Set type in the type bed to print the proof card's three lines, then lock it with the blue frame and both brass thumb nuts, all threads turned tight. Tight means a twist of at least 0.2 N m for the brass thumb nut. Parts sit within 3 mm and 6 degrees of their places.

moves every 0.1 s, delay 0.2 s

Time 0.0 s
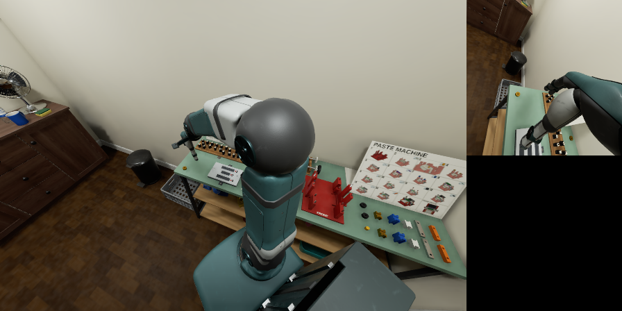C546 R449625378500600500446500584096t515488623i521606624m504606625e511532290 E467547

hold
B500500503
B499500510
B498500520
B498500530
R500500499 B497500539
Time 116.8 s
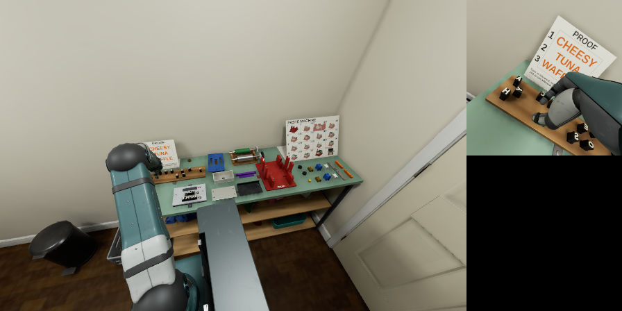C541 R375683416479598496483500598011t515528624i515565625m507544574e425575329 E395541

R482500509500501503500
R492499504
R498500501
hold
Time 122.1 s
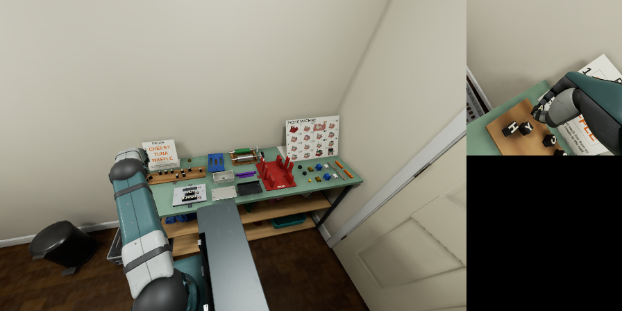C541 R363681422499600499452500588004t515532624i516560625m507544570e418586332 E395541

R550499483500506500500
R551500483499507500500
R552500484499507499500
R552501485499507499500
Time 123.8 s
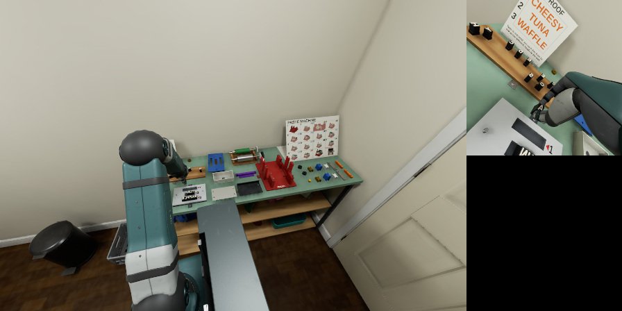C541 R424682402499600500481500598004t515533625i516560625m507544570e445559323 E395541

R505503477493500499500
R506505469491500498500
R505506471491500498500
R504508480492500499500
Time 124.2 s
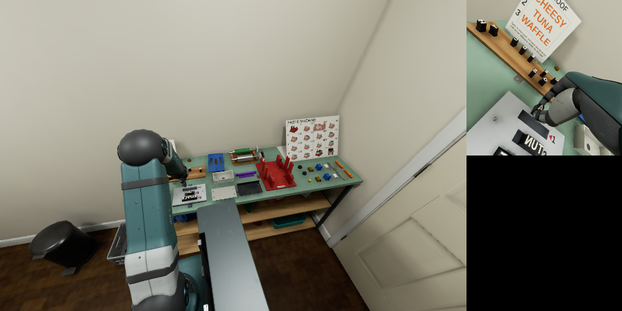C541 R426683394500600492481508598004t515533625i516560625m507544570e445556320 E395541

R503508490495500499500
R503507497
R503506499
R502504500
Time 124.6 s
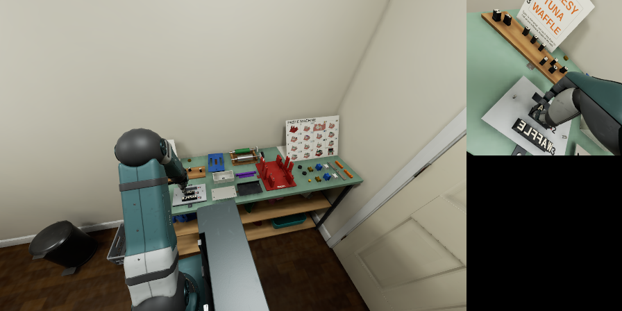C541 R428686386502599483481517597004t515533625i516560625m507544570e445556320 E395541

R500503501
hold
R500500501
R500500502500500500500
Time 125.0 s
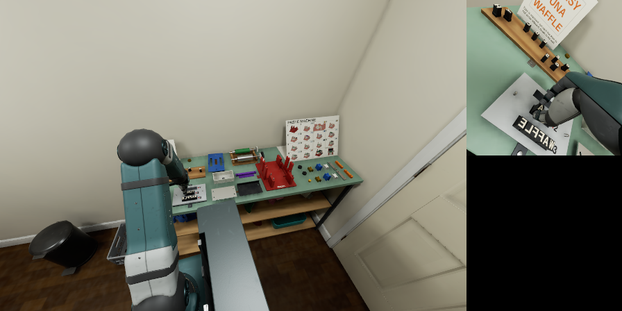C541 R428688386503599483482517597004t515533625i516560625m507544570e445557321 E395541

R500501501502500500500
R500501498505500501500
R500501497508500502500
R501501496509500502500
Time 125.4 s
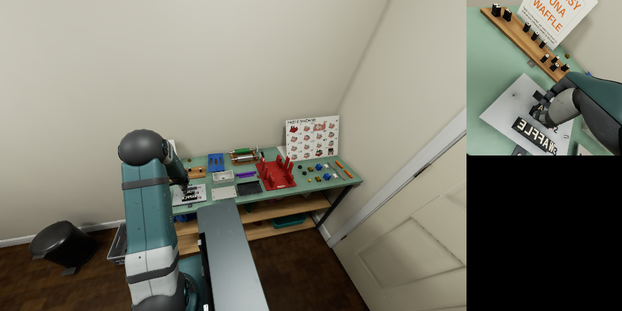C541 R428688387502599485481515597004t515532625i516560625m507544570e445557321 E395541

R501502497508500502500
R501502497506500501500
R500502498504500501500
R500502499
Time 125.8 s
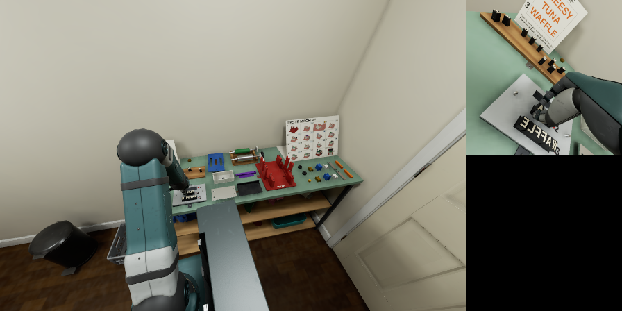C541 R428689386500600497481503598004t515532625i516560625m507544570e446557321 E395541

R500502500t500502499i500499500
Rt500499500i500499500
R500500501t500498500i500502500
Rt500498500
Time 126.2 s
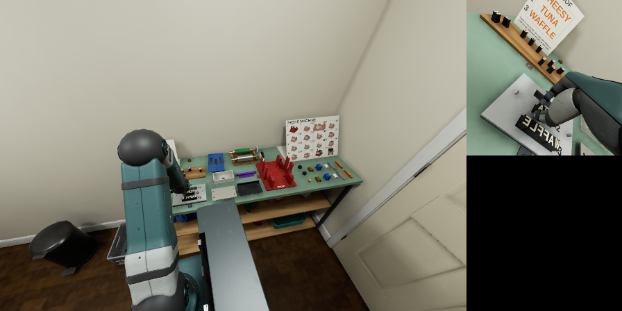C541 R429690386499600500481500598005t515532624i515561625m507544570e445557321 E395541

hold
hold
Rt500499500m500500501
Rm500500502
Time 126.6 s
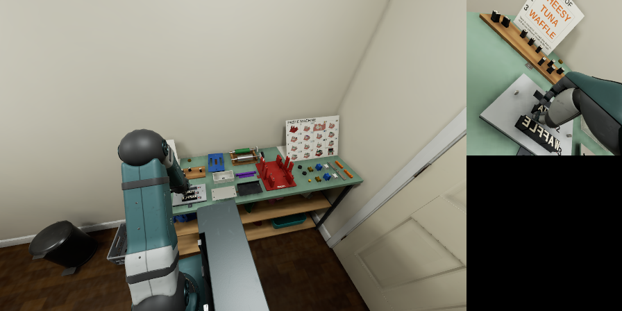C541 R429690386499600500481500598008t515530624i516562625m507544571e445557321 E395541

Ri500501500m500499503
Rm500500502
Rm499500502
hold
Rm500500502
Rm500500501
hold
R499494500t500498500i499502500
R499483501
R490480508500500501500
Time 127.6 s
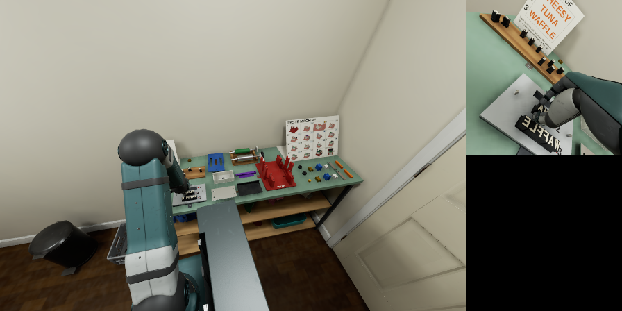C541 R429690386499600500481500598009t515530624i516563625m506543574e446557321 E395541

R476486521500500503500
R465494531499500504500
R461498534499500504500
R460499534500500504500i500501500
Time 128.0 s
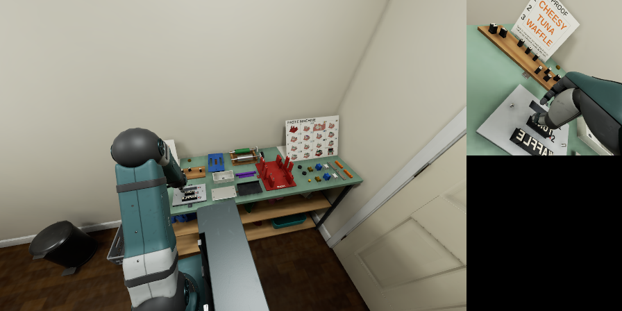C541 R421683392496600499481500598011t515528624i515565625m506544574e443557320 E395541

R460500534500500504500
R459500534500501505500
R460500534500502505500
R462500532500501504500
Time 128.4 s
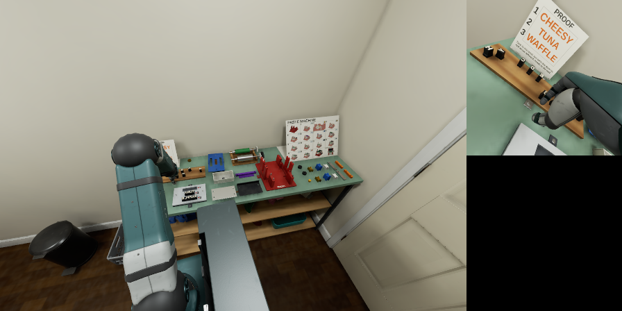C541 R404683407490600498481500598011t515528624i515565625m506544574e436565326 E395541

R465500529500501504500
R473500523500502504500
R482500516
R490500508
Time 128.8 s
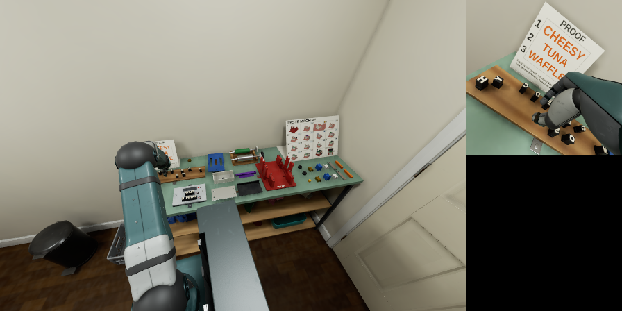C541 R388683421484599497483500599011t515528624i515566625m506544574e430576332 E395541

R496500503
hold
hold
R493500502500499500500t500501500
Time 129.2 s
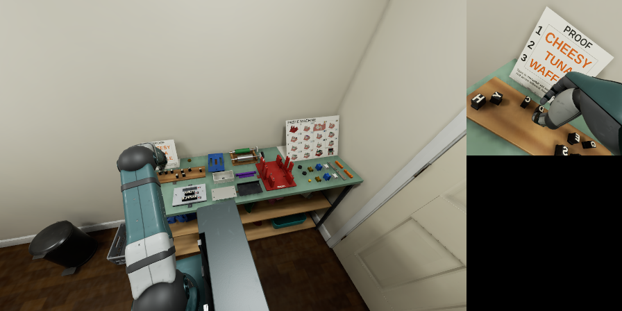C541 R384683424483598497484500599011t515528624i515566625m506544574e429578333 E395541

R486501504
R483503505500498500500
R483505505500498500500
R489507503
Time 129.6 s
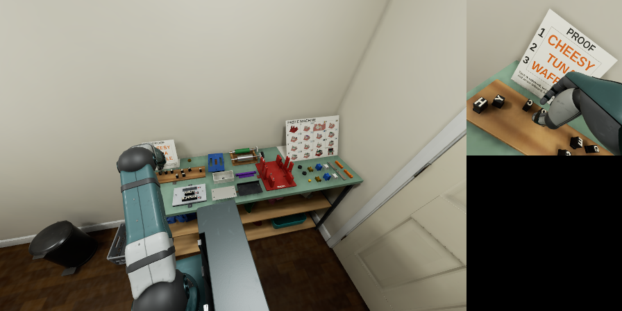C541 R381683425482598497483500598011t515528624i515566625m506544574e426581334 E395541

R496509501
R499509500
R500509499
R500505500
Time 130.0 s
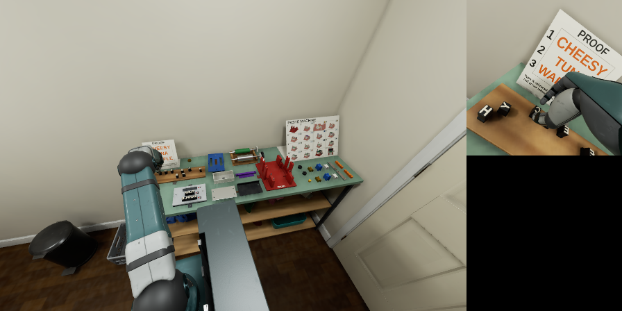C541 R377686427482598496481500598011t515529624i515566625m506544574e425585335 E395541

R500501500
hold
Rt500505500i500496500
hold
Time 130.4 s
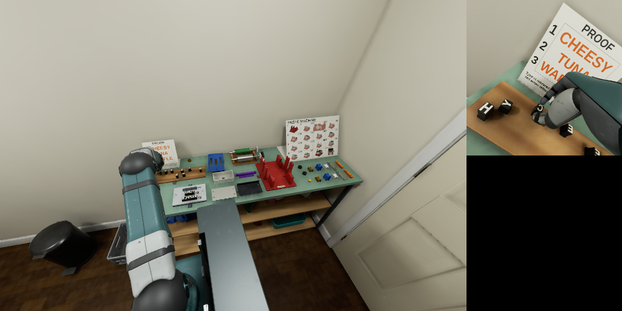C541 R376688427482598496481500598011t515529624i515566625m506544574e425586335 E395541

Ri500496500
Rt500504500i500496500
Rt500501500i500499500
Rt500502499i500498499m500500499
Rm500500497
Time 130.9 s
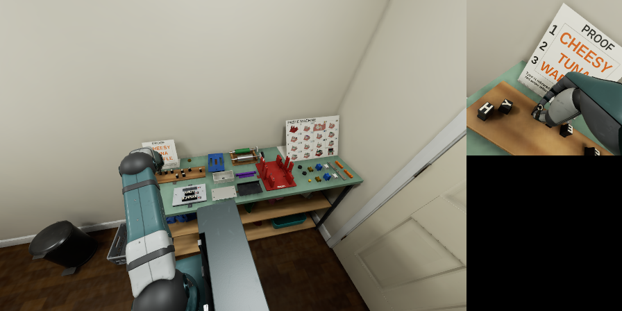C541 R376688427482598496481500598004t515533625i515562625m506544574e425586335 E395541

Rt500504499i500496499
Rm500500497
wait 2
R500501500
R500502500500499499500
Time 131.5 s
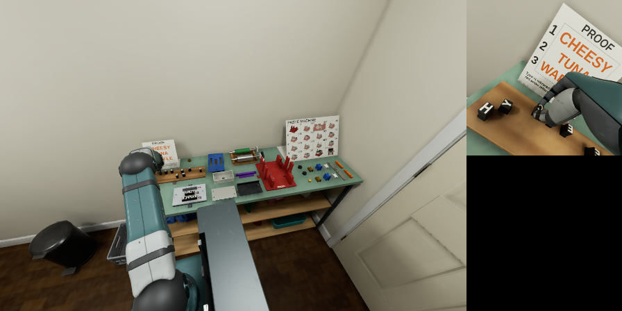C541 R376688427482598496481500598004t515533624i515561625m506544571e425586335 E395541

R499501500501496497500
R499501500501494496500
R499501500502492494500
R498501500502490493500
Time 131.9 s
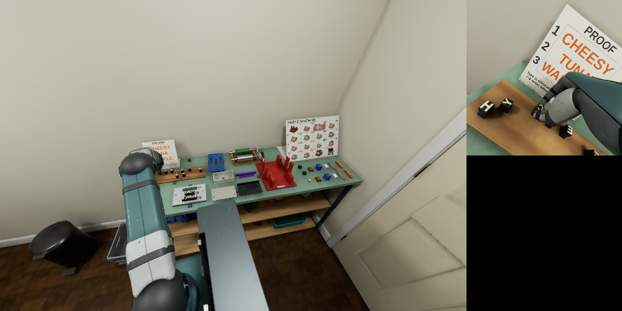C541 R376688427486599497476500597004t515533624i515561625m506544571e424587335 E395541

R498502499502489492500
R499502499503489493500
R499501499503490494500
R498500499502491494500
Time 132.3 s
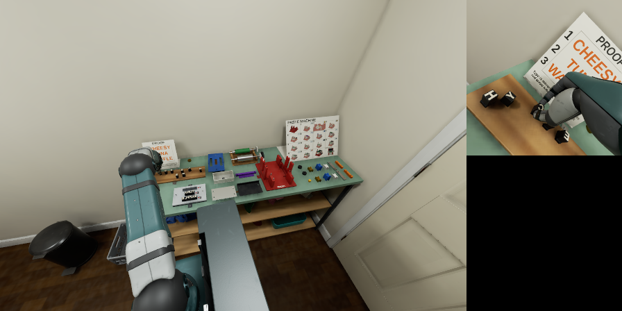C541 R376689427498600499461500592004t515533624i515561625m506544571e424588335 E395541

R498501500502492495500
R499501500502494496500
hold
R500501499501499499500
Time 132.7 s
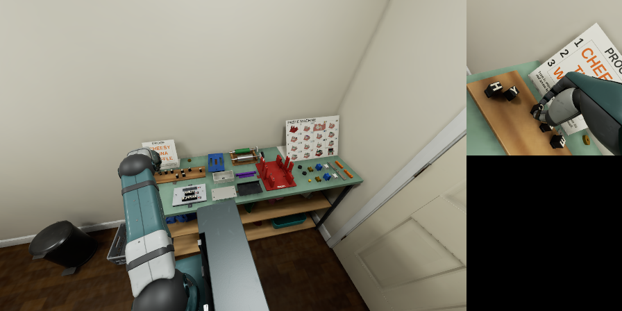C541 R376689427505600503450500587004t515533624i515561625m506544571e423588335 E395541

hold
R500499500500500500500
R500490500
R502480500
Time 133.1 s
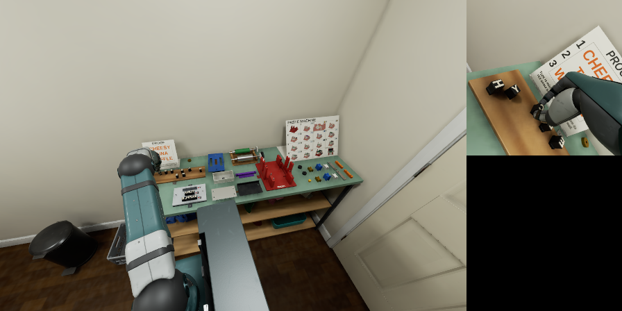C541 R376689426506600503449500586004t515533624i515561625m506544571e423588335 E395541

R515477495500502500500
R530481490500504500500
R541490487500505500500
R546497486500506500500
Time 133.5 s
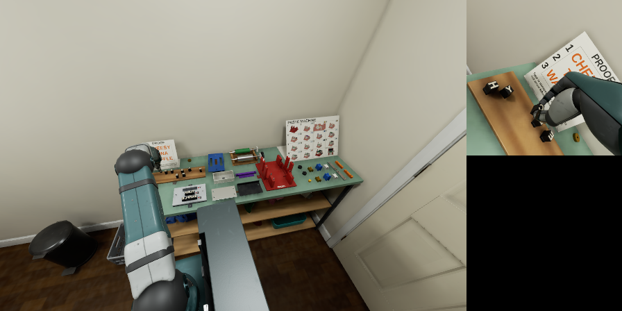C541 R383680424506600503452500588004t515533624i515561625m506544571e427578332 E395541

R547500486499507500500
R548500485499507500500
R549500485500507500500
R549501486500507499500t501504499m500500499
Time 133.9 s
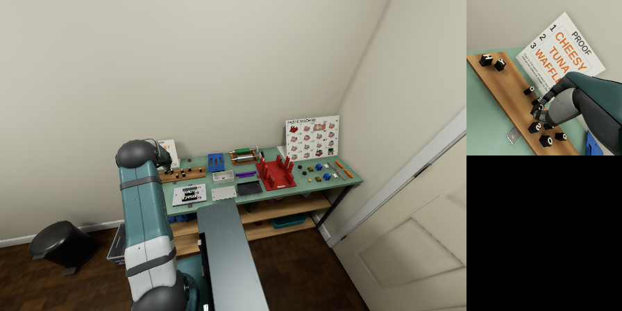C541 R403680418506600503461500592004t515533624i515561625m506544571e435568329 E395541

R549501486499507499500
R548501486499508500500
R545502486500508500500
R541504488500507500500
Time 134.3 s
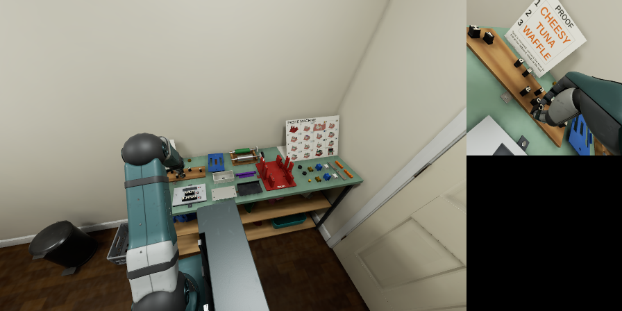C541 R424680411506600502472500596004t515533624i515561625m506544570e444562325 E395541

R531504492500505499500
R521504495499503499500
R511502497499502500500
R504501499500501500500
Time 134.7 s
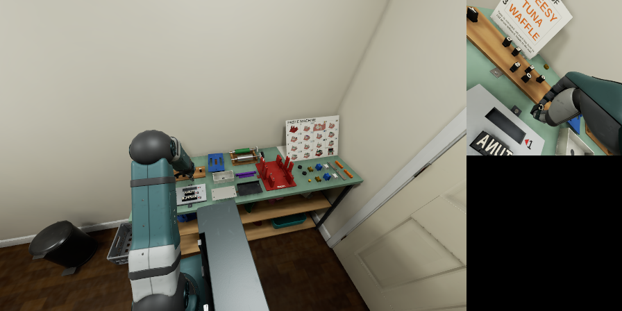C541 R437682407506600501479500598004t515533624i515561625m506544570e450560325 E395541

hold
hold
R502501495497500500500
R502503489494501499500
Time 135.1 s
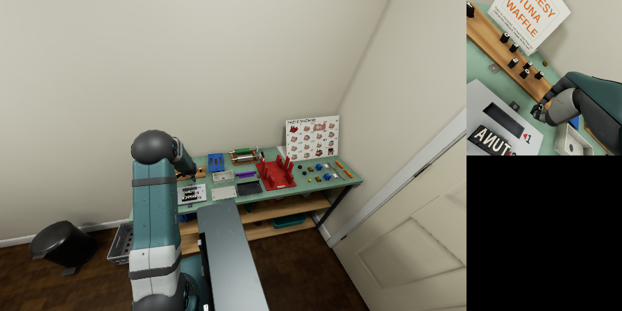C541 R438682407506600501480500598004t515534624i515561625m506544570e450560324 E395541

R503504485491501499500
R503505483490501499500
R502507486492501499500
R502508491494501500500
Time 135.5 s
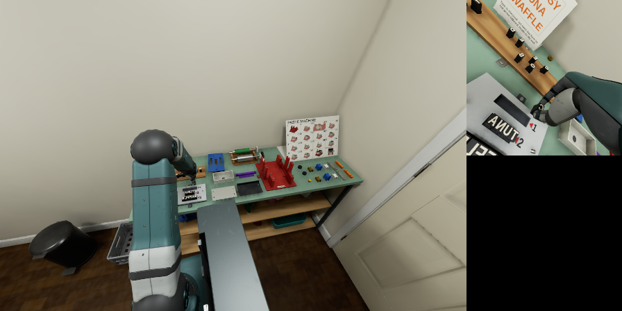C541 R439684400507599489481512598004t515534624i515561625m506544570e450559324 E395541

R501507496
R500506498499500500500
R500505499
R500503500
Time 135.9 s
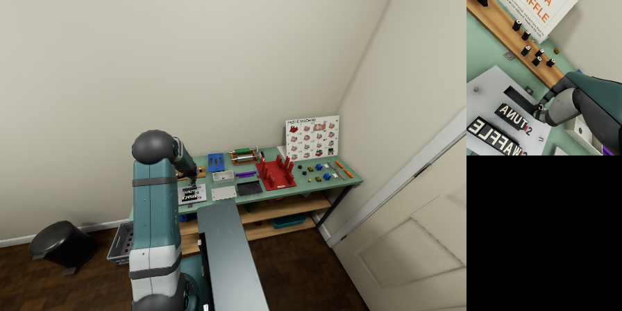C541 R439687397507598484482517597004t515534624i515561625m506544570e450560325 E395541

R500502501
hold
R500500501
R500500502
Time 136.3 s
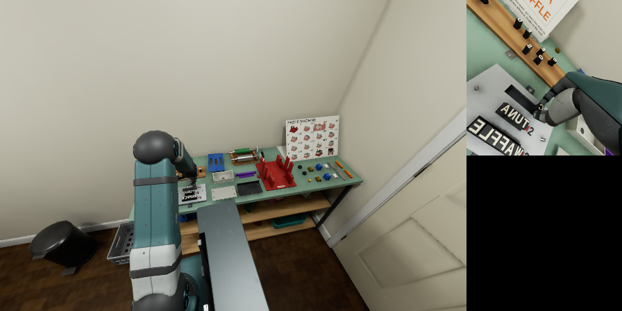C541 R439688397507598484482517597004t515534624i515561625m506544570e450561326 E395541

R500501500504500500500
R500501497508500501500
R500501496509500501500
R501502496509500501500
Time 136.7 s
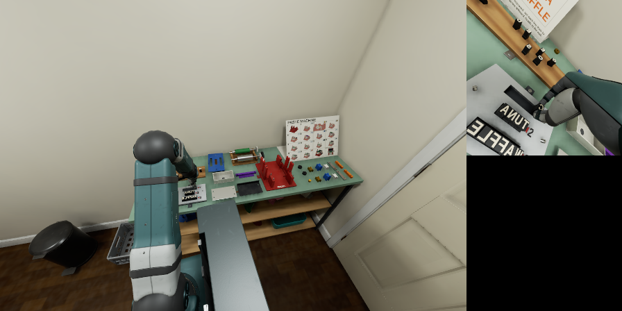C541 R439688397507599490482511598004t515534624i515561625m506544570e450560325 E395541

R502502497507500500500
R503501498505500500500
R503500499
R503501500
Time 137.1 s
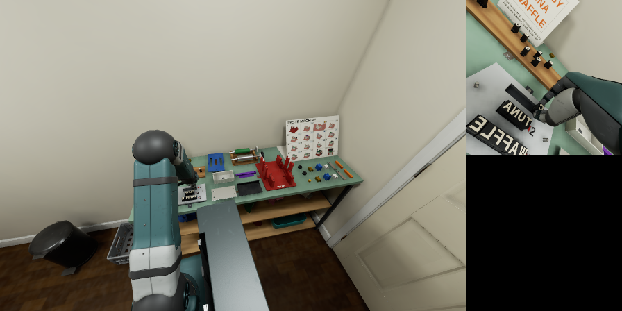C541 R440689397506600500482501598004t515534624i515561625m506544570e451560325 E395541

R501502500
R500502500t501503499i500498499
R499501501t500501500i500499500
Rt500499500i500501500
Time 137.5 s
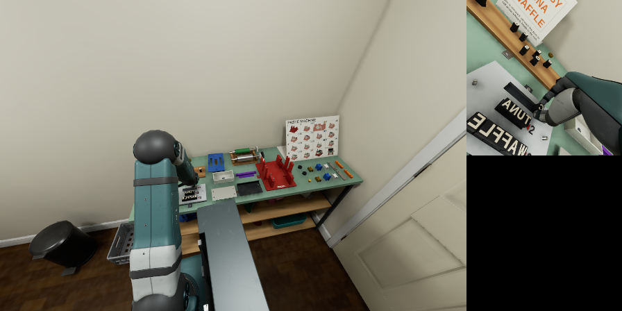C541 R441690397506600501482500598004t515534624i515561625m506544570e451560325 E395541

Rt500497500i500502500
R500500501i500502500
hold
hold
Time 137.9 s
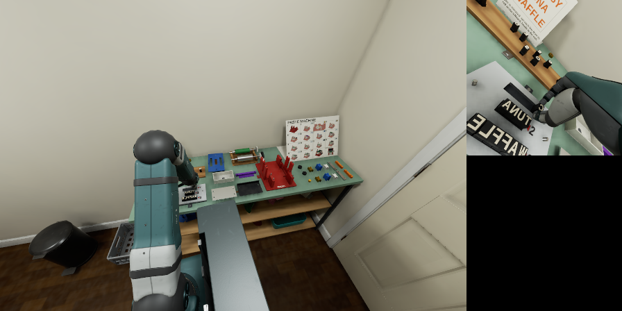C541 R441690397506600501482500598007t515531624i516563625m506544570e451560325 E395541

hold
R499488500t500498500i500502500
R494478500m500500502
R476481503500499503500t500498500
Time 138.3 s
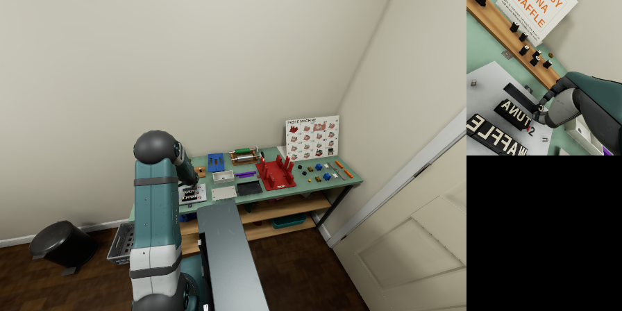C541 R440688397506600501482500598008t515530624i516563625m506544570e451559324 E395541

R458491506500499506500m500499503
R449497508500500507500m500500502
R447499508500500507500m500500502
R446500507499500508500
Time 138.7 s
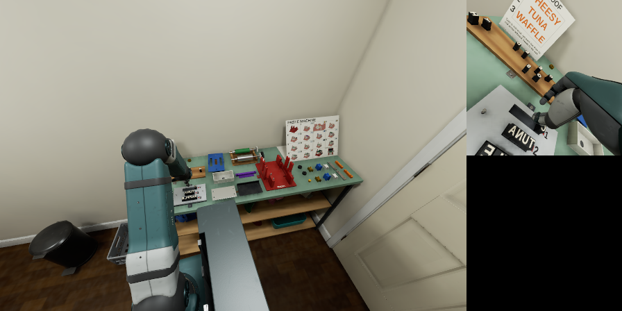C541 R425683400499600501481499598010t515528624i516565625m506543573e445558322 E395541

R446501507499500508500m500500501
R445500507499500507500
R446500507499501508500
R447500507499501508500
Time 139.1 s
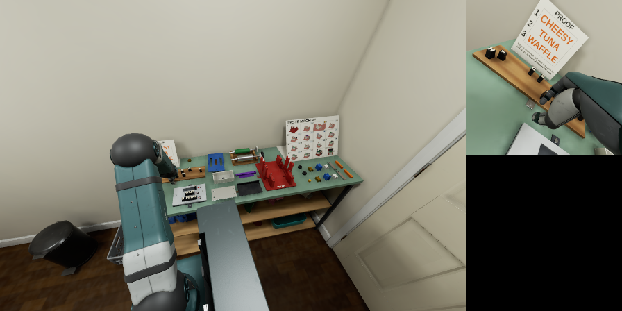C541 R402683403488599499481499598011t515528624i516565625m506543574e436563324 E395541

R447500507498501507500
R450500506498501507500
R457500505499502506500
R469500504499501505500
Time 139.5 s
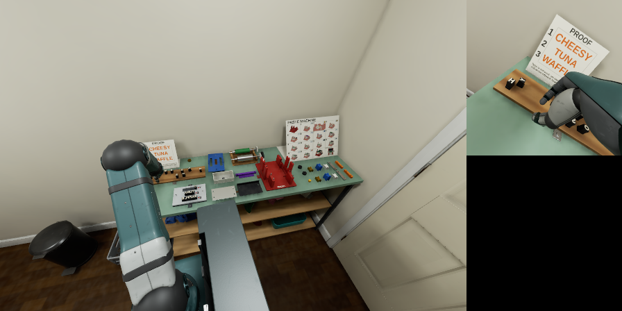C541 R379683406477597496483500599011t515528624i516565625m506543574e426569325 E395541

R480500502499501503500
R490500501
hold
hold
